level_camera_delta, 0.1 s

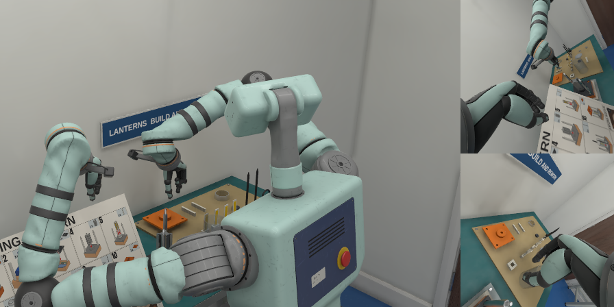R -109 768 1556, 0 100 1, 49 -1 87, 14, tips 13 18 105, 13 54 106, 5 37 62. L -265 633 1260, 1 99 17, -5 17 -98, 9, tips 13 -29 105, 18 -50 105, 4 -50 106. Base. Camera 957, 2 39 92, 100 -5 0

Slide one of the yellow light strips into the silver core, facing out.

R514508523500536500495t500505499i501493498m500500500 L500500500500500500499i500500499m500500500 B500500500
